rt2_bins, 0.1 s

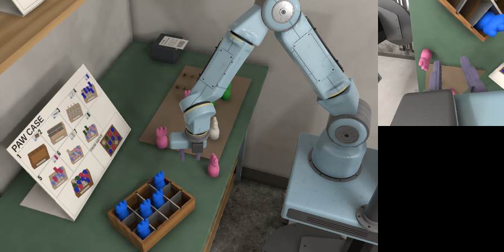R 467 180 940, 1 -1 -100, 92 40 1, 35. Base. Camera 202 998 1866, 24 -69 -68, -94 -34 1

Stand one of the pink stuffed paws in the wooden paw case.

0 117 113 128 128 128 143 132 128 128 128
